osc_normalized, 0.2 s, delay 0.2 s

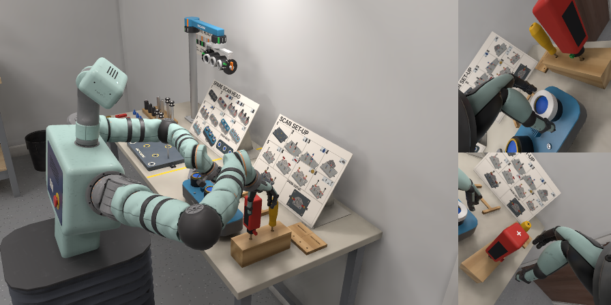R 464 -301 1018, 0 0 -100, 100 9 0, 62, tips 13 2 105, 17 76 105, 3 76 106. L 454 -112 934, 1 2 -100, -97 26 0, 70, tips 13 3 104, 17 -79 107, 4 -81 105. Base. Camera -151 -1180 1746, 44 77 -46, 87 -49 1

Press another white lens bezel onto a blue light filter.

[0.000, 0.000, 0.000, 0.000, 0.000, 0.000, -0.55, 0.000, 0.000, 0.000, 0.000, 0.000, 0.000, 0.000, 0.000, 0.000, 0.001, -0.003, 0.110, 0.000, 0.000, 0.000, -0.76, 0.000, 0.000, 0.000, 0.000, 0.000, 0.000, 0.000, 0.000, 0.000, 0.000, 0.000, 0.000]
